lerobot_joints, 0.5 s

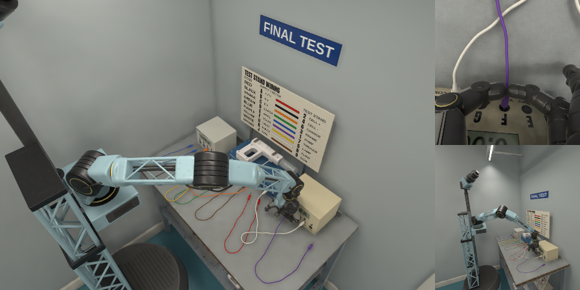R joints 57 71 35 75 -45 44 -104, 717 -475 37, 7 1 -100, -8 100 1, 0, tips 0 -13 159, 30 94 176, 0 8 161, -30 95 176. Torso joints 630. Camera -34 -911 1326, 45 56 -69, 76 -65 -4
{"j1.pos": 57.1, "j2.pos": 71.2, "j3.pos": 35.3, "j4.pos": 75.4, "j5.pos": -45.3, "j6.pos": 44.5, "j7.pos": -104.3, "grip.pos": 0, "thumb_x.pos": 0.0, "thumb_y.pos": -13.3, "thumb_z.pos": 158.7, "index_x.pos": 30.3, "index_y.pos": 94.5, "index_z.pos": 176.4, "middle_x.pos": 0.0, "middle_y.pos": 8.5, "middle_z.pos": 160.9, "ring_x.pos": -30.3, "ring_y.pos": 94.8, "ring_z.pos": 176.2, "t1.pos": 629.7}

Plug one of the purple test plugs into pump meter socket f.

{"j1.pos": 57.3, "j2.pos": 71.0, "j3.pos": 35.4, "j4.pos": 75.8, "j5.pos": -45.4, "j6.pos": 43.8, "j7.pos": -104.9, "grip.pos": 0, "thumb_x.pos": 0.0, "thumb_y.pos": -7.7, "thumb_z.pos": 155.0, "index_x.pos": 30.3, "index_y.pos": 94.2, "index_z.pos": 176.6, "middle_x.pos": 0.0, "middle_y.pos": -1.2, "middle_z.pos": 155.3, "ring_x.pos": -30.3, "ring_y.pos": 95.0, "ring_z.pos": 176.0, "t1.pos": 629.7}
